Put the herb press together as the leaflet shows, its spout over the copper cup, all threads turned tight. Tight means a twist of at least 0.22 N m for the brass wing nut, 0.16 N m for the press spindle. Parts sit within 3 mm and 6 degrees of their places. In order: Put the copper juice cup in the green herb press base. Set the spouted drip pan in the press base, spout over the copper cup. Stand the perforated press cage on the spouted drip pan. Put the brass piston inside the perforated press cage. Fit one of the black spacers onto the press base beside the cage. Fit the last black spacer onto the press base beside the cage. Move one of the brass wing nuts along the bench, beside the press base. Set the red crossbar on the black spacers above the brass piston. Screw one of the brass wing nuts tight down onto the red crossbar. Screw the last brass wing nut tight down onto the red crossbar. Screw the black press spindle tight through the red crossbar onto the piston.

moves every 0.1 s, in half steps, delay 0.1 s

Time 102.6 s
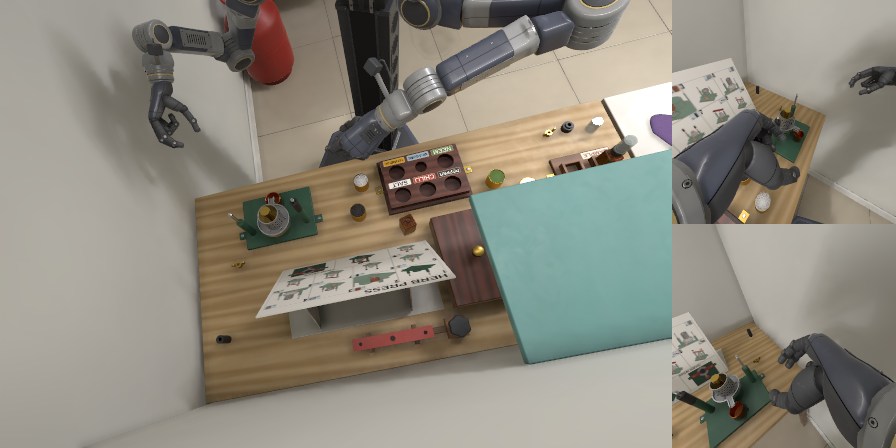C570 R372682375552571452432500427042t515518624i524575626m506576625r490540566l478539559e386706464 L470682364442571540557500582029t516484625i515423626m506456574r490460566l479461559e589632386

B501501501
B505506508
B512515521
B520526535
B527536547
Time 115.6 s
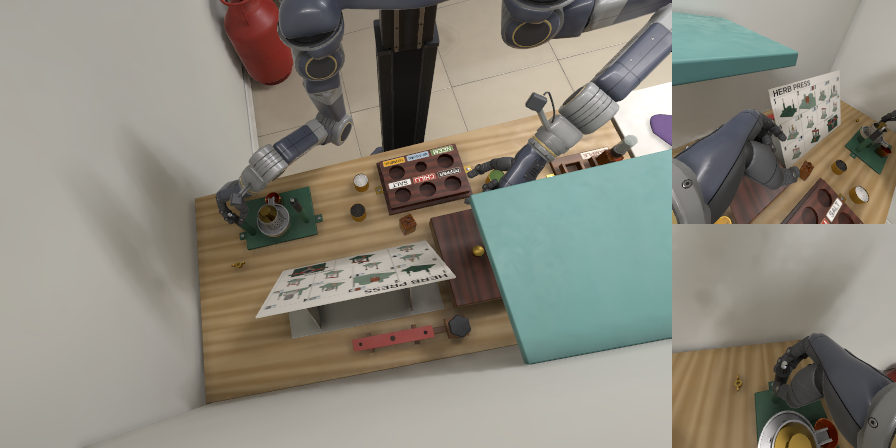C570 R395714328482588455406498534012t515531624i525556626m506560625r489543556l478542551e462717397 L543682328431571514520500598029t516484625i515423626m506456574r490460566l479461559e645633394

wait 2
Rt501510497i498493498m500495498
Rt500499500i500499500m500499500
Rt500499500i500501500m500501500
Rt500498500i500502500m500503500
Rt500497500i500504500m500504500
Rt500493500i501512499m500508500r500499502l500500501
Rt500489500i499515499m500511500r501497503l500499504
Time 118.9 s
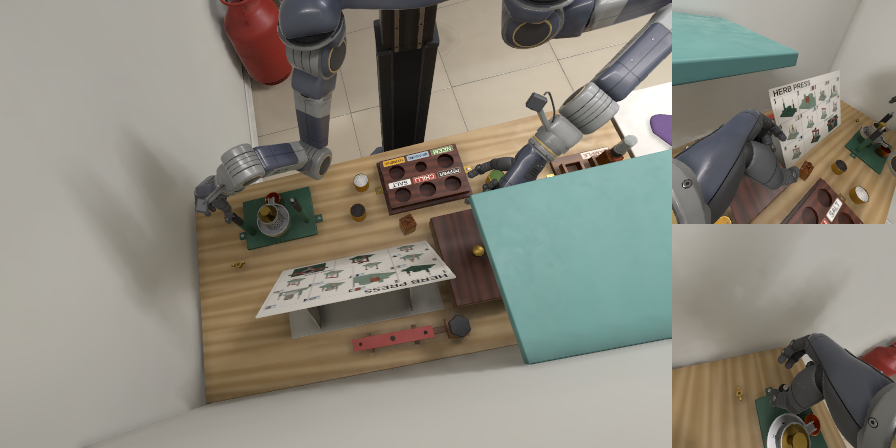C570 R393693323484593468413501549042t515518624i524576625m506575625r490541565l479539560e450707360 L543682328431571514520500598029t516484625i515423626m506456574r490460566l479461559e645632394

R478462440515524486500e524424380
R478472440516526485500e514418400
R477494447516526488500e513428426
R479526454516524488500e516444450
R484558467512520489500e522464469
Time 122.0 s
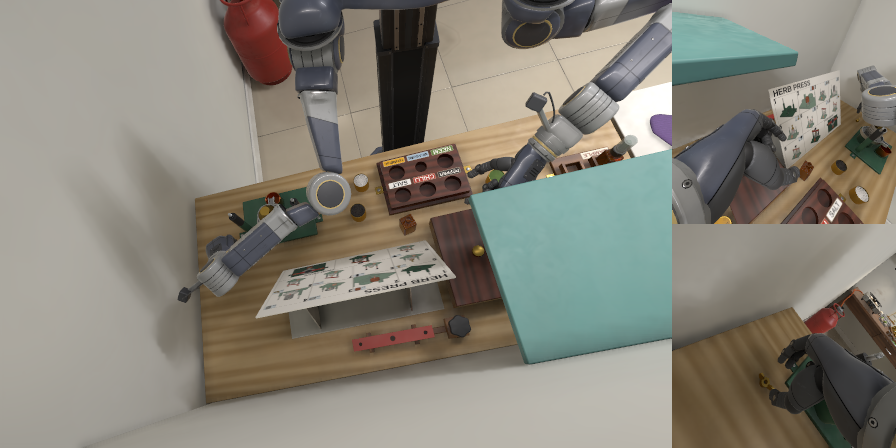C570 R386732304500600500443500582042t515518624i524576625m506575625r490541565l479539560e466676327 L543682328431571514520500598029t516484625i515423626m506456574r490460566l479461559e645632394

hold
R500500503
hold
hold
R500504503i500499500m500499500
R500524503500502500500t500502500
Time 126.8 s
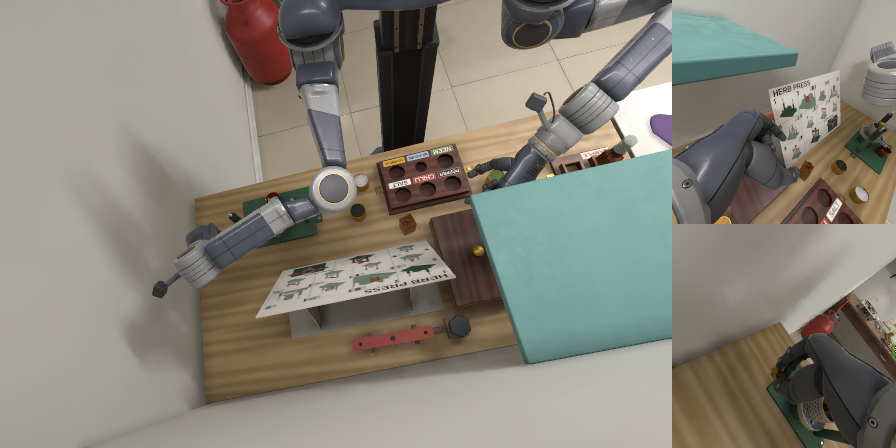C570 R387702304500600499440500580008t514534625i525557626m506557625r490542556l478542551e471660322 L543682328431571514520500598029t516484625i515423626m506456574r490460566l479461559e645632395

R526416531500494500500t504523491m500490495r500501500e537472498
R550446552500494500500e563492508
R563482567501494501500
R566514573503496500500
R566534573501498499500
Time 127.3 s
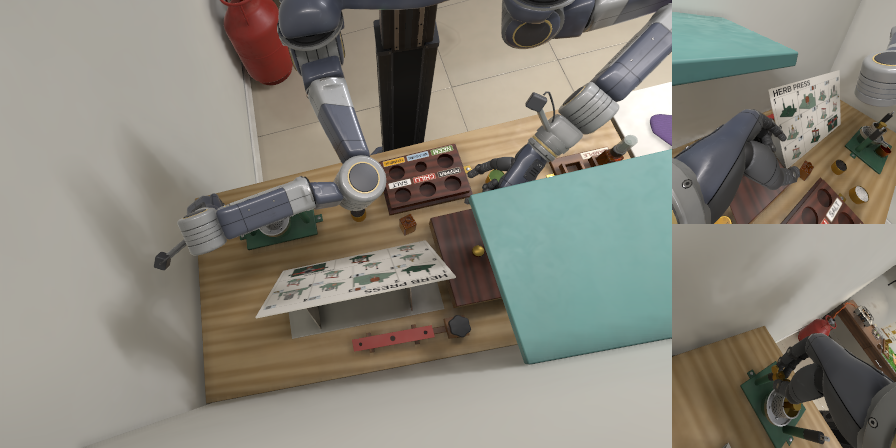C570 R400691318500600500436500577008t515534625i524557626m507557625r490543556l478542551e489660325 L543682328431571514520500598029t516484625i515423626m506456574r490460566l479461559e645632394

R565542571501498499500e578542545
R565544571500496500500e577540552
R565544571500496500500e573540560
R565542571e568540568
R566542570501498499500e565536577
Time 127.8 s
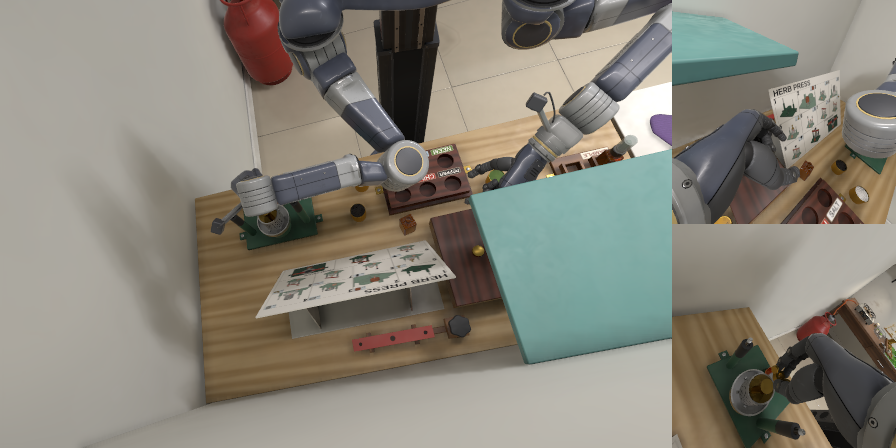C570 R419703338499600499433500575008t515534625i524558626m507557625r490543556l478542551e510672341 L543682328431571514520500598029t516484625i515423626m506456574r490460566l479461559e645632394

R565544571501496499500e560534586
R565544571e561530597
R563544570501498499500e558520606
R565544569501496499500e555510616
R566546564e550498625
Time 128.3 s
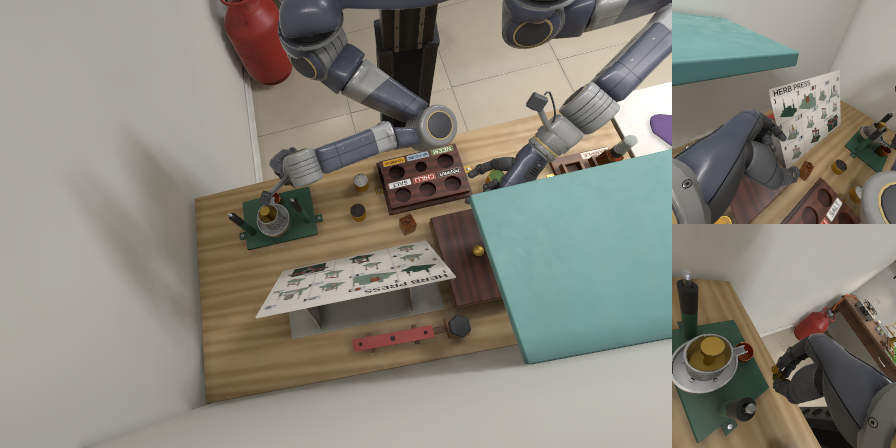C570 R437716357499600500431500572008t515534625i524558626m507557625r490543556l478542551e526679371 L543682328431571514520500598029t516484625i515423626m506456574r490460566l479461559e645633394

R568552556501496499500e540484629
R566560532501494499500
R558566498501494499500
R547564472501494499500t502522492
R529552456
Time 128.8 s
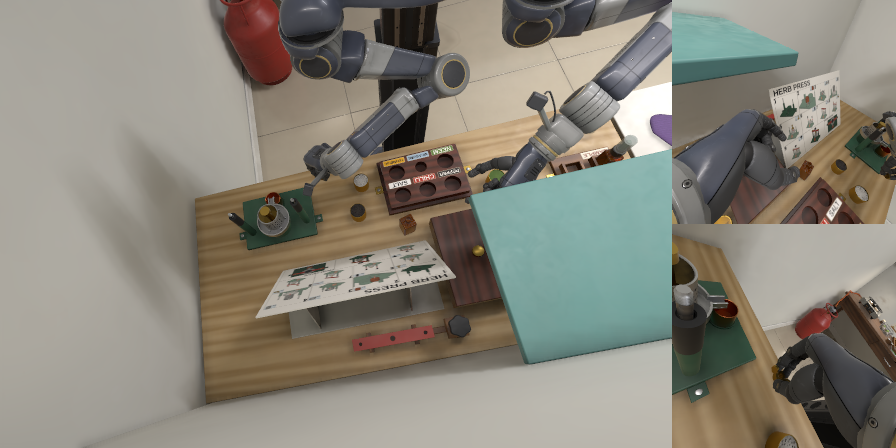C570 R454732362499600500428500569008t515534625i524558626m507557625r490543556l478542551e532676396 L543682328431571514520500598029t516484625i515423626m506456574r490460566l479461559e645632394

R513536458500496497500
R506520473
R502510486
R500504494
R500502497
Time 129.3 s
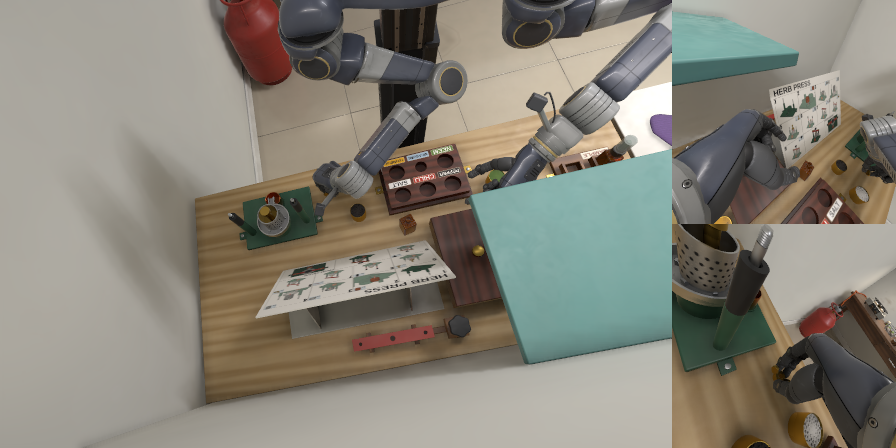C570 R456738355500600500426500568008t515534625i524557626m507557625r490543556l478542551e531678393 L543682328431571514520500598029t516484625i515423626m506456574r490460566l479461559e645632394

R499500499
hold
hold
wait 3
R496500502
hold
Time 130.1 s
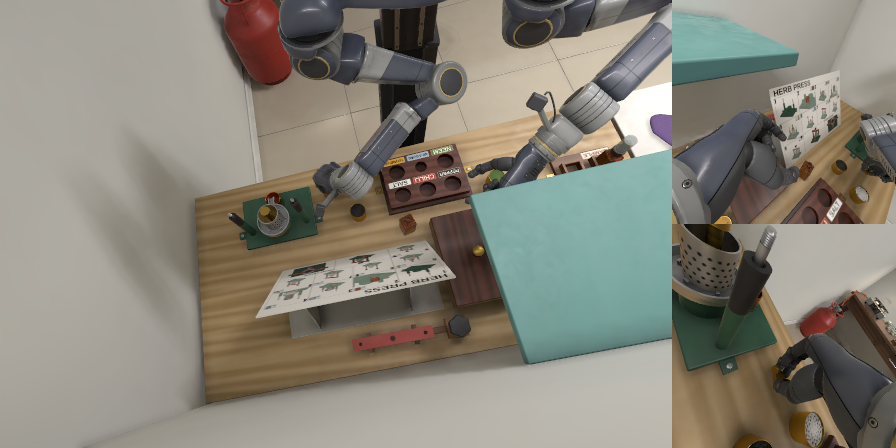C570 R456738354500600500426500568008t515534625i524557626m507557625r490543556l478542551e531678392 L543682328431571514520500598029t516484625i515423626m506456574r490460566l479461559e645632394

hold
R499500501
hold
R499502501500498500500
R499508501499488501500
R499516501499480501500
R499520501500476500500
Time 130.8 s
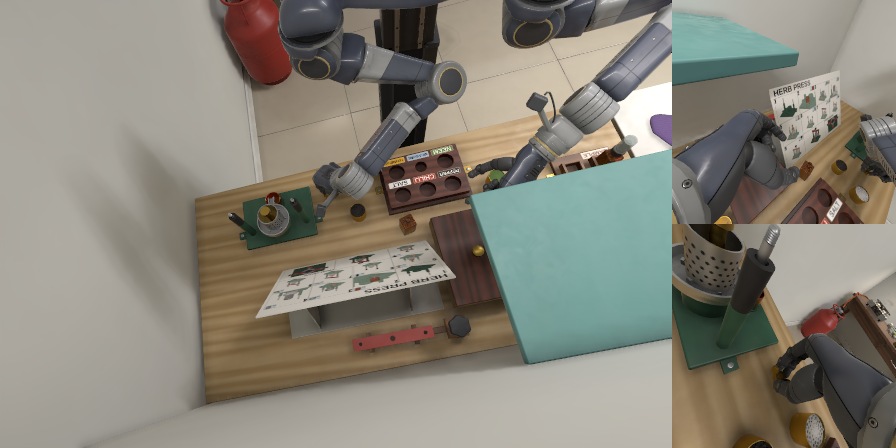C570 R456740354500600500422500563008t515534625i524557626m507557625r490543556l478542551e531679396 L543682328431571514520500598029t516484625i515423626m506456574r490460566l479461559e645632394

R500520503500476500500
R500516503500482500500
R499514501500488500500
R497514500
R499512501
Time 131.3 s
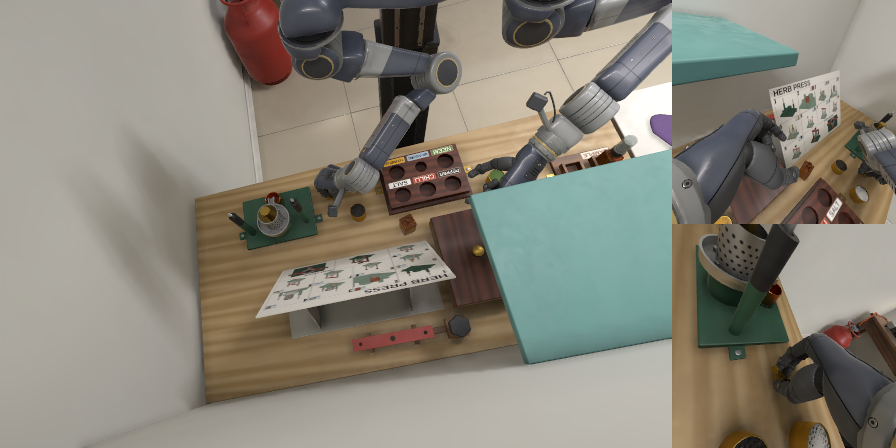C570 R456745355499600500413500549008t515534625i524557626m507557625r490543556l478542551e529681402 L543682328431571514520500598029t516484625i515423626m506456574r490460566l479461559e645632394

R499508501
hold
R499504501
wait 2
Rt502511497i499494498m499495498
Rt501500500i500499500m500499500
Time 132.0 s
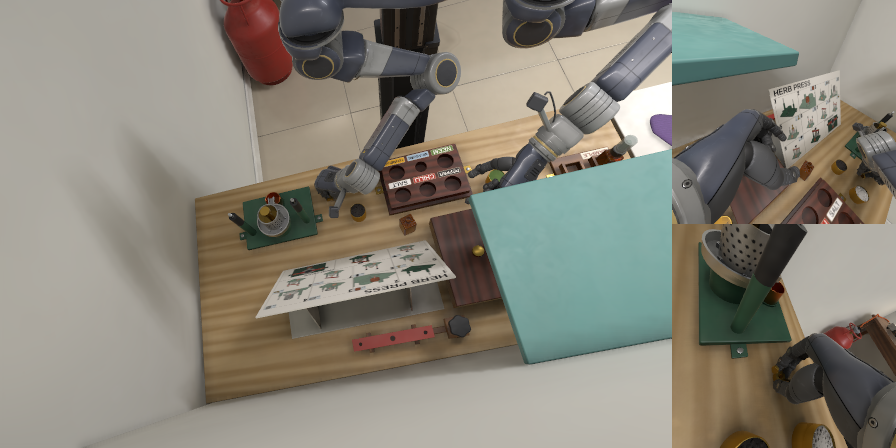C570 R456746354499600500413499549008t515534625i524557626m507557625r490543556l478542551e529681402 L543682328431571514520500598029t516484625i515423626m506456574r490460566l479461559e645632394

Rt500499500i500502500m500502500
Rt500498500i500503500m500503500
Rt500497500i500504500m500504500
Rt500492500i500509500m500508500r500499502l500499501
Rt501485499i500513499m500514499r500496504l500500503
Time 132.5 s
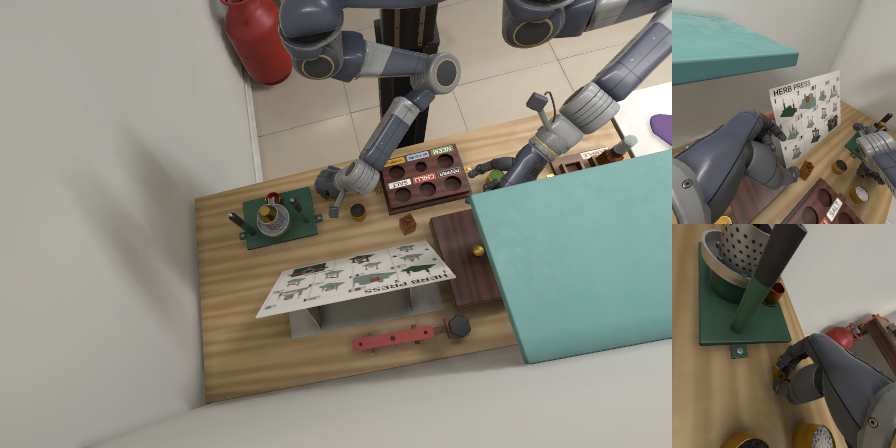C570 R456746354499600500413500549014t514532624i524560626m507561625r490543556l478542551e529681402 L543682328431571514520500598029t516484625i515423626m506456574r490460566l479461559e645632394

Rt501484500i500516499m500510500r500499505l500499503
Rt501486499i499513498r500499503l501498506
Ri499504500r500500502
Rt500499500i500498501r500499505l501499504
Rt499505501
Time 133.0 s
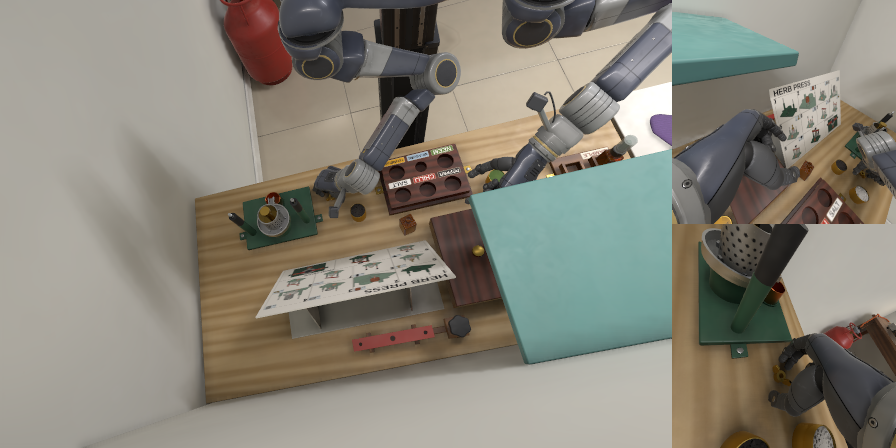C570 R456746354499600500413499549045t516514623i523577625m507572625r490540562l479539558e529681402 L543682328431571514520500598029t516484625i515423626m506456574r490460566l479461559e645632394

Rt499506501i500496500
R499502501499498499500t500502500i500499500
Rt500507499i500497499m500497499
R499502501500500500500t501513498i499495499m499494498r500500497l500500497
R499502501t501515497i499493499m499493498l501500497 Le501516501
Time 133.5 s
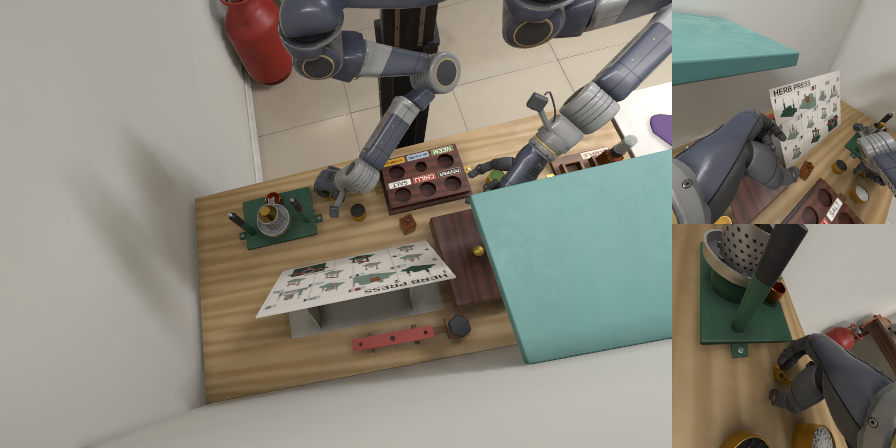C570 R456746354500600499412500548036t515521624i524572625m507571625r490540565l479539559e529681402 L543682328431571514520500598029t516484625i515423626m506456574r490460566l479461559e645632394

Rt501511498m500496499r500500497 Le503550505
Rt499492502i501504501m500506502r500500502l500500502 Le505572510
Rr500501503 Le499578507
Ri501507502 Le495580506
Rt499494501i500503501r500500502l500500501 Le489586506
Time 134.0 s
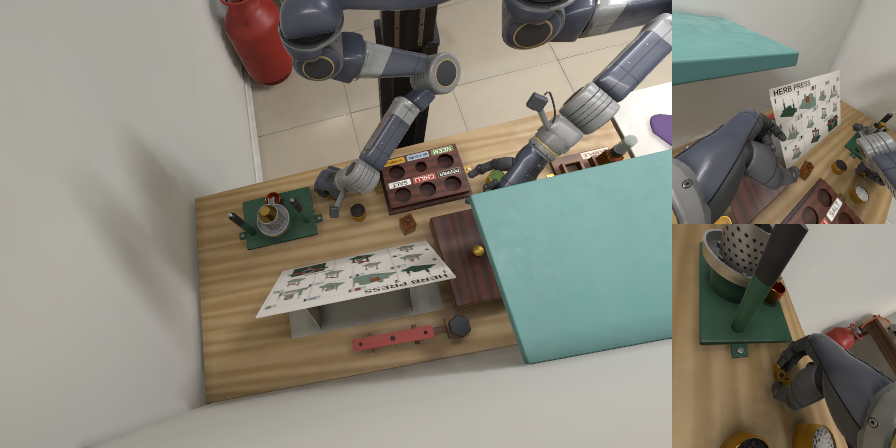C570 R456746354499600500412500548032t515525624i524572625m506571625r490540565l479539559e529681402 L544682328431570514520500598029t516484625i515423626m506456574r490460566l479461559e645650396

Ri500501500m501501500 Le485584505
Rt500497500i500500499 Le480580501
Le474580499
Ri500499500 Le469578499
Le463576496
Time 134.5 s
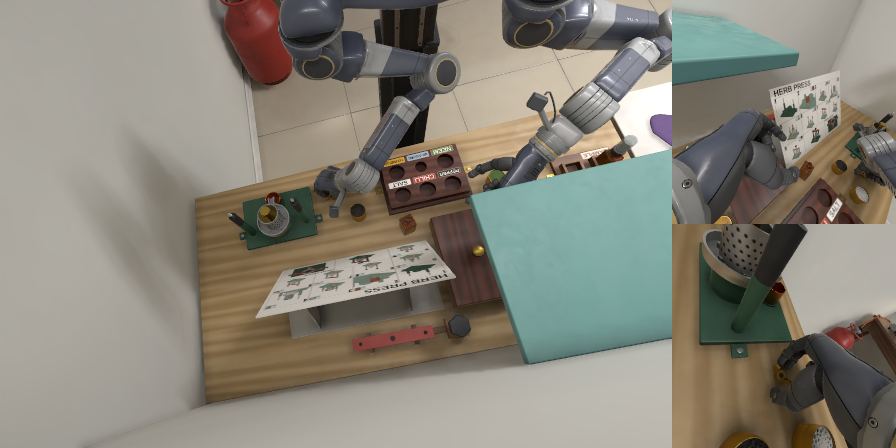C570 R456746354499600499413500548037t515521624i524573625m507573625r490540566l479539559e529681402 L543682328430570514520500598029t516484625i515423626m506456574r490460566l479461559e638673397

Rm499500500 Le467564495
hold
Rt500498501
hold
hold
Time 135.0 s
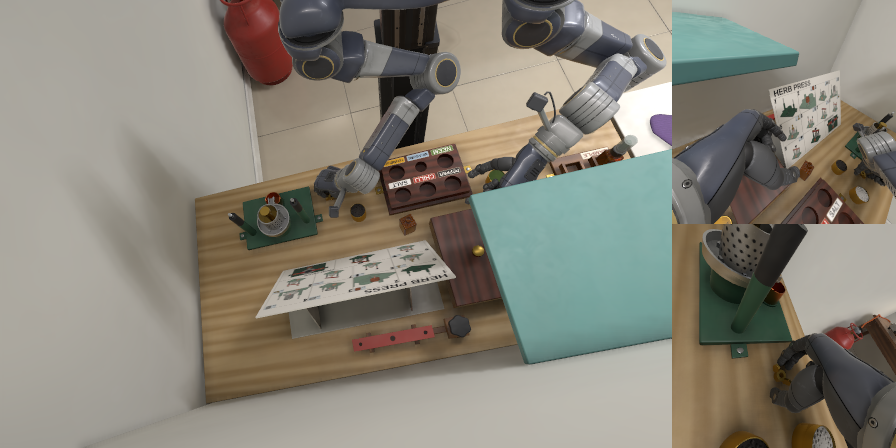C570 R456746355499600499413500548037t515521625i524572625m506573625r490540566l479539559e529681402 L543682328431571514520500598029t516484625i515423626m506456574r490460566l479461559e634681396

hold
R500472500t500491500i500507500m501507500 L529516491501494499500
R503442494499498499500t500480499i500515500m501515500 L561536480500486497500
R513434471488492495500t500487499m500513500 L578542476500482497500
R523442448478486491500t500494500 L584544475500482497500
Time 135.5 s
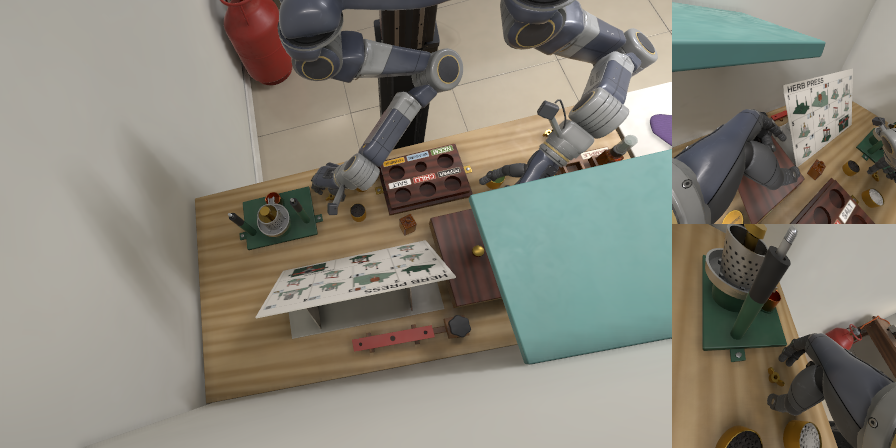C570 R458736351502600496411503546065t515506624i524585625m507585625r490540566l479539559e531678402 L555688324430571508511500599029t516484625i515423626m506456574r490460566l479461559e632685406

R527452433474482490500 L582546474498482496500
R528460426472480489500t500501500 L581548473500482494500e485508540
R527464425471480487500 L582548471501482496500e489502530
R528464426471480487500 L583546473501482496500e490506523
R528464426471480487500 L582546474500482494500e488510516
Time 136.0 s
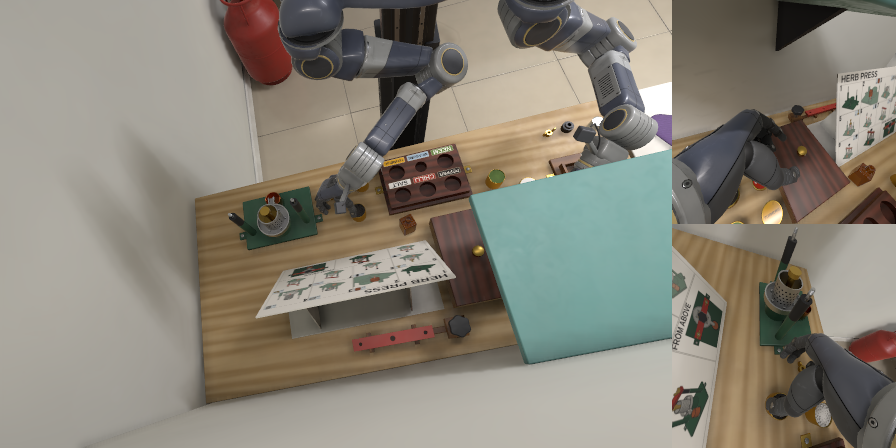C570 R467724330515595472406523525066t515506624i524587625m506587625r490540566l479539559e532676400 L579702315432574497494499600029t516484625i515423626m506456574r490460566l479461559e627688417

R530464427471482487500 L582546474500482494500e491510510
R528464426471482487500 L582546474501482496500e493508505
R527466430472482489500 L578542476500482497500e494506500
R522470439475484491500 L565536478498484496500
R517476451480486493500 L553530483498486496500
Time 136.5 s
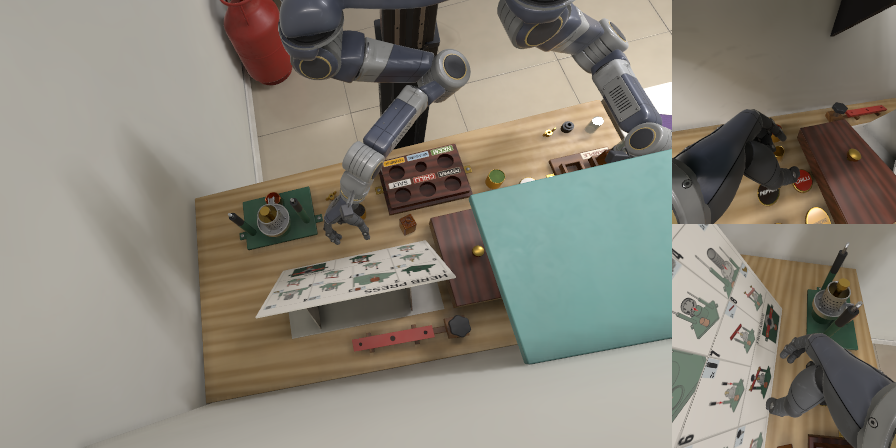C570 R475715311530584454407536504066t515506624i524587625m506587625r490540566l479539559e533675396 L600713308436575487479499598029t516484625i515423626m506456574r490460566l479461559e626690418

R512482465485490492500 L538520488500490497500
R507488480491494495500 L525512493
R502494491 L511504497500498497500
R499498499497500500500
hold
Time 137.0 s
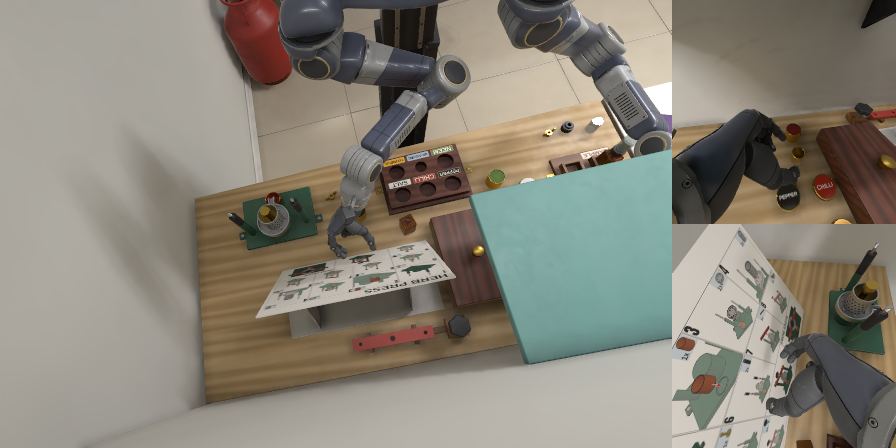C570 R478711303537578449408539494066t515506624i524587625m506587625r490540566l479539559e532676392 L608718305438577483473500596029t516484625i515423626m506456574r490460566l479461559e625691416

hold
L497500503
R499500501
Re492516500
Re473548506
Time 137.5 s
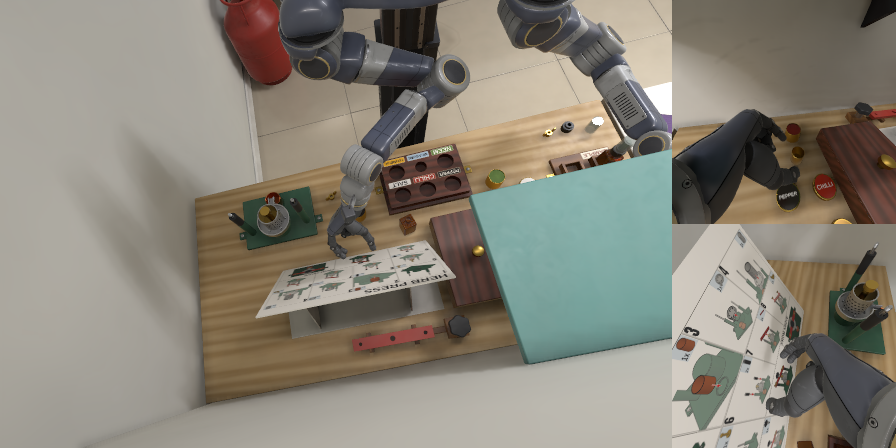C570 R478711303536578449408539494066t515506624i524587625m506587625r490540566l479539559e532678392 L608718305438577483473500596029t516484625i515423626m506456574r490460566l479461559e625691417

Re456570507
Re447574506
Re442570502
Re439564499
Re436558497 L499498501
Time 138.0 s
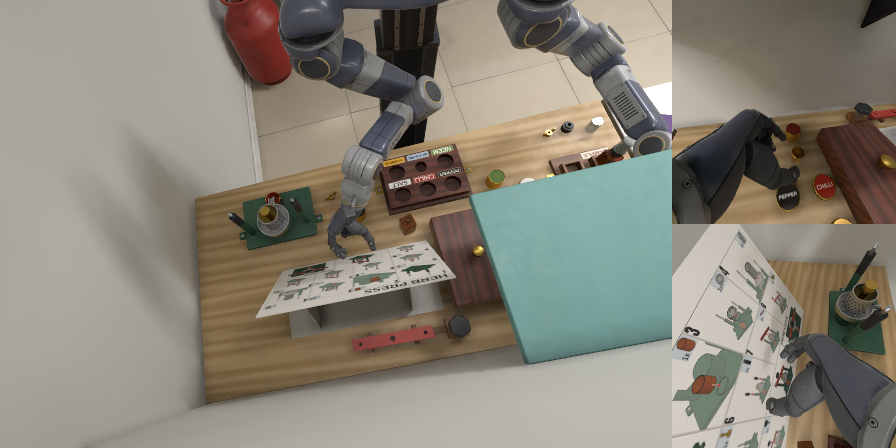C570 R478711303536578449408539494066t515506624i524587625m506587625r490540566l479539559e521693394 L608718305438577483473500596029t516484625i515423626m506456574r490460566l479461559e625691417

Re436552494
Re434546492
Re434540490
Re436534488
Re441530488
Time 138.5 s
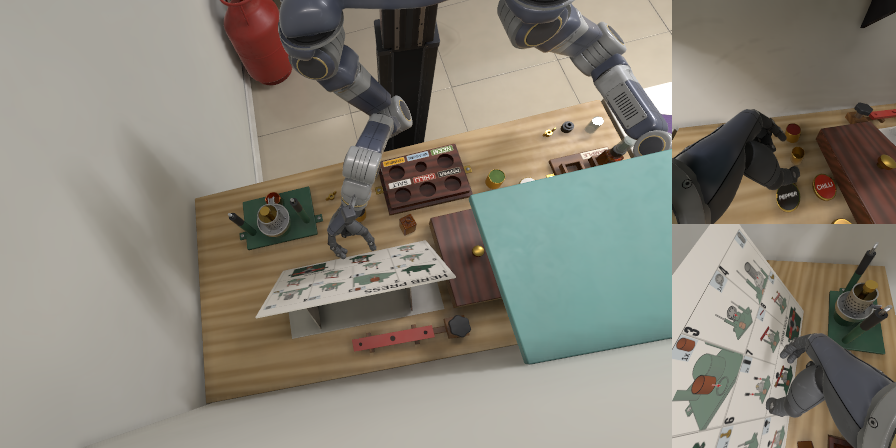C570 R478711303536578449408539494066t515506624i524587625m506587625r490540566l479539559e499709392 L608718305438577483473500596029t516484625i515423626m506456574r490460566l479461559e625691417

Re454520488
hold
hold
hold
R536498511497496503500
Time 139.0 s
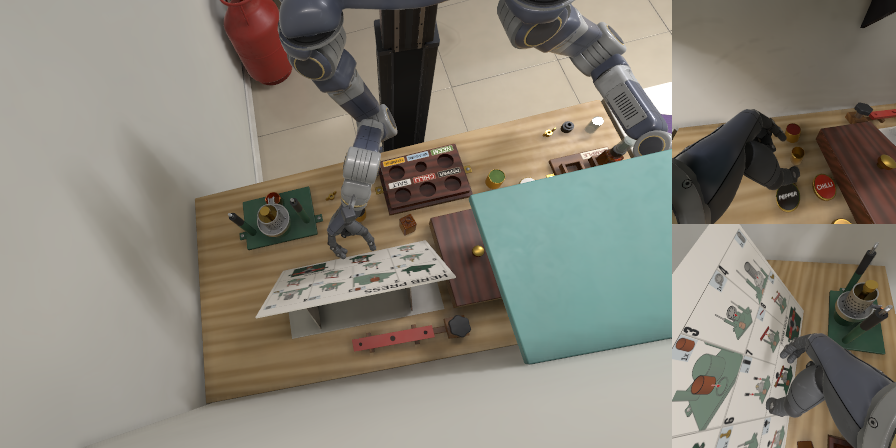C570 R478711303536578449408539494066t515506624i524587625m506587625r490540566l479539559e493712391 L608718305438577483473500596029t516484625i515423626m506456574r490460566l479461559e625691417

R576498520495492506500
R595498526495492509500
R599498527495492509500
R602498527495490509500
R602500527493490510500
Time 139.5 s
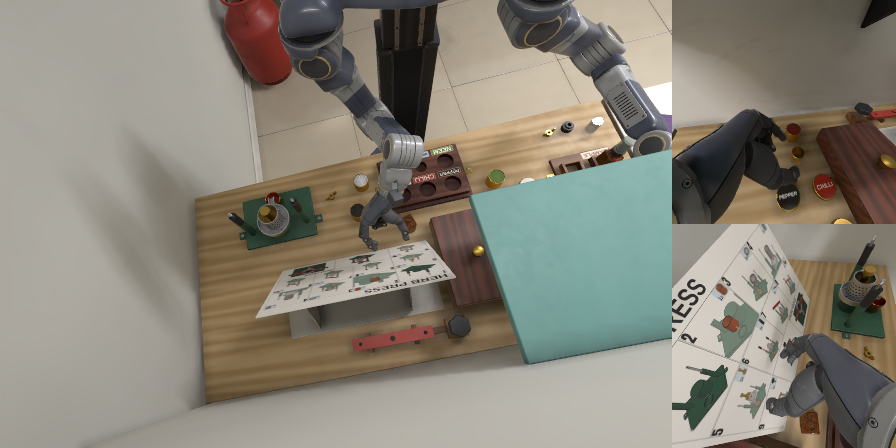C570 R501711309534578448406532486066t515506624i524587625m506587625r490540566l479539559e491713397 L608718305438577483473500596029t516484625i515423626m506456574r490460566l479461559e625691417

R603500525493490510500
R603498523495490509500
R603500514492488509500e542480510
R602504503491486513500
R598508486488482516500
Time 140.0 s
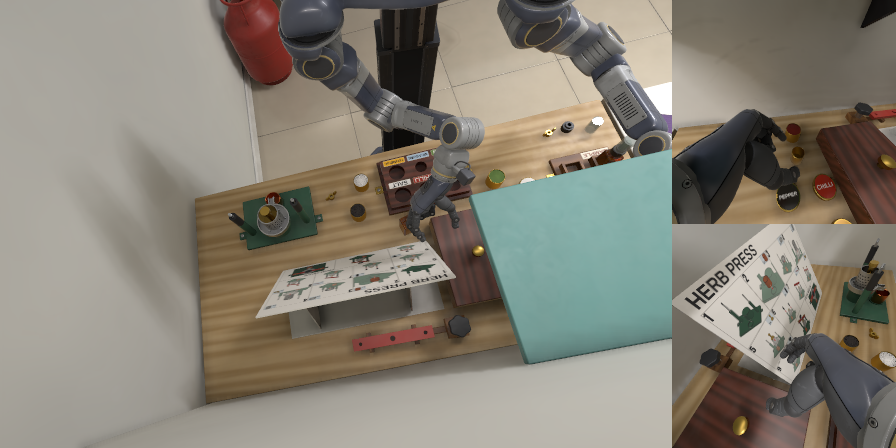C570 R533711314531578445405518473066t515506624i524587625m506587625r490540566l479539559e501708400 L608718305438577483473500596029t516484625i515423626m506456574r490460566l479461559e625691417

R589512470488482516500
R572514462489482515500
R552512460491484513500
R531508469493490510500
R516504482495494506500
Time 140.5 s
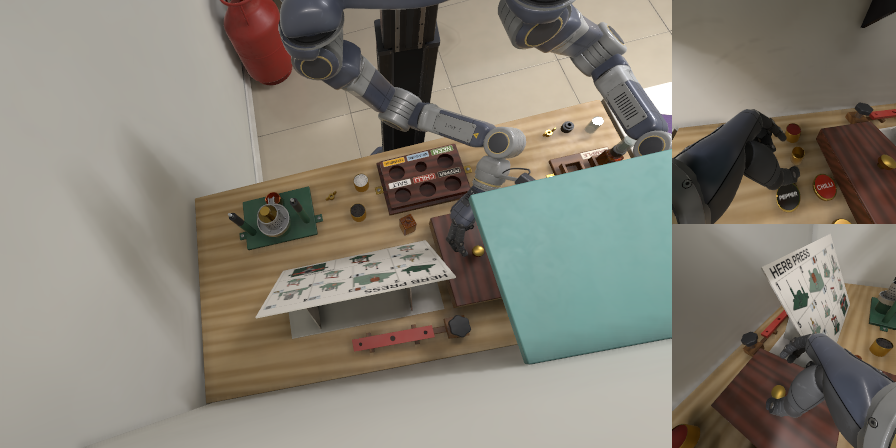C570 R552715304528577443409502459066t515506624i524587625m506587625r490540566l479539559e509703395 L608718305438577483473500596029t516484625i515423626m506456574r490460566l479461559e625691417

R505502491
R501500496499498501500
R501500499
hold
hold
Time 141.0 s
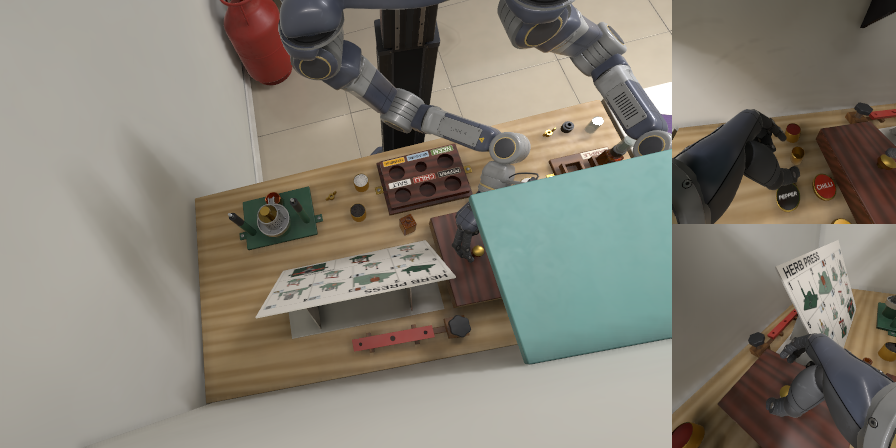C570 R553715302527577442410500457066t515506624i524587625m506587625r490540566l479539559e510703394 L608718305438577483473500596029t516484625i515423626m506456574r490460566l479461559e625691417

hold
R498502482t500499500i500501500m500501500
R498504463504500501500
R497506455506500503500i500501500
R500506455504498501500
R499506456504500501500e521480476
